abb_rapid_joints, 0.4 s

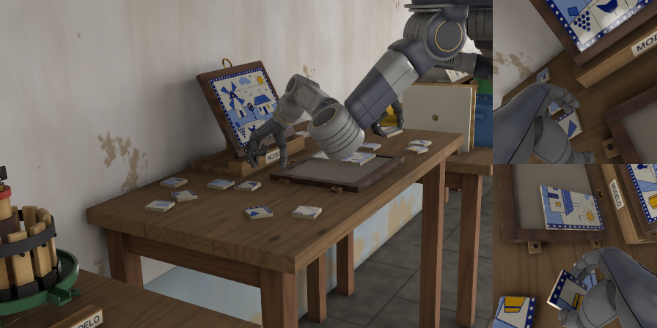R joints 85 56 -91 109 67 -78 -28, 381 -278 69, -15 -18 -97, 64 74 -23, 49, tips 15 14 124, 23 78 125, 6 78 125, -10 43 56, -22 42 51. L joints 51 53 -88 98 25 -72 53, 535 188 61, 0 0 -100, -99 -10 0, 68, tips 15 -5 124, 24 -89 126, 7 -88 126, -10 -40 66, -21 -39 60. Torso joints 636. Base. Camera -366 1534 522, 56 -78 -27, -82 -57 -5
T_ROB_R: MoveAbsJ [85.0,55.6,-91.5,109.1,67.4,-78.5,-27.8], vmax, fine, tool0;
T_ROB_R: g_MoveTo 49.3;
T_ROB_R: Set_thumb [14.6,13.9,124.3];
T_ROB_R: Set_index [23.2,78.1,125.3];
T_ROB_R: Set_middle [6.3,78.3,125.1];
T_ROB_R: Set_ring [-9.8,42.6,55.9];
T_ROB_R: Set_little [-21.8,41.6,51.0];
T_ROB_L: MoveAbsJ [51.4,53.0,-88.2,97.5,24.7,-71.9,52.6], vmax, fine, tool0;
T_ROB_L: g_MoveTo 68.1;
T_ROB_L: Set_thumb [14.7,-5.3,124.3];
T_ROB_L: Set_index [24.0,-88.6,125.8];
T_ROB_L: Set_middle [6.6,-88.3,125.5];
T_ROB_L: Set_ring [-10.0,-40.2,66.0];
T_ROB_L: Set_little [-21.4,-39.2,59.7];
Set_torso [636.2];
Set_base [0.0,0.0,0.0];

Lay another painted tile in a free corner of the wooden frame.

T_ROB_R: MoveAbsJ [75.4,59.1,-92.9,107.3,79.5,-82.8,-56.2], vmax, fine, tool0;
T_ROB_R: g_MoveTo 34.2;
T_ROB_R: Set_thumb [16.6,39.3,119.3];
T_ROB_R: Set_index [22.9,65.4,123.2];
T_ROB_R: Set_middle [5.5,67.2,122.1];
T_ROB_R: Set_ring [-9.9,42.5,55.8];
T_ROB_R: Set_little [-21.3,41.3,51.4];
T_ROB_L: MoveAbsJ [56.0,59.1,-83.4,81.8,36.6,-60.3,37.7], vmax, fine, tool0;
T_ROB_L: Set_thumb [15.2,-5.2,124.4];
T_ROB_L: Set_index [24.0,-89.0,125.7];
T_ROB_L: Set_middle [6.5,-87.8,125.6];
T_ROB_L: Set_ring [-10.1,-40.2,65.7];
T_ROB_L: Set_little [-21.2,-39.2,59.8];
